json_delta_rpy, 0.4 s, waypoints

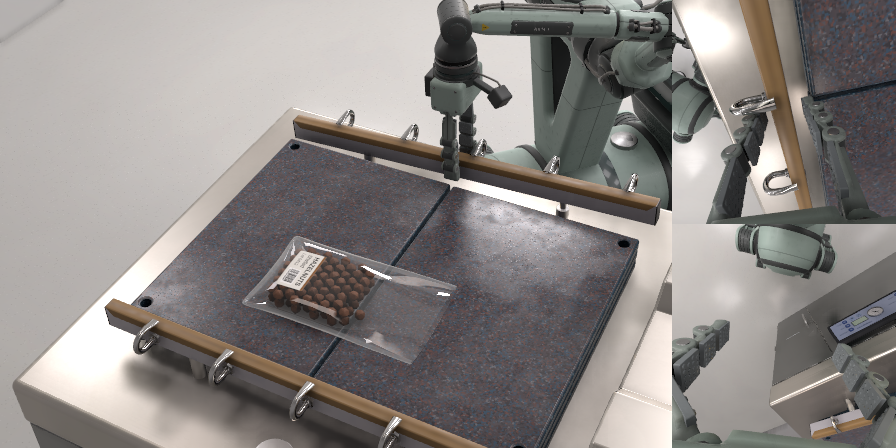R 333 14 176, 0 0 -100, 0 100 0, 116. L 480 401 80, -4 4 -100, 71 70 0, 44. Camera 955 1591 1049, -17 -74 -65, -96 27 -6

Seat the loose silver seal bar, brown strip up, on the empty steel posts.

{"left": {"position": {"x": 0.0, "y": 0.0, "z": 0.2}, "grip": 0.00}}
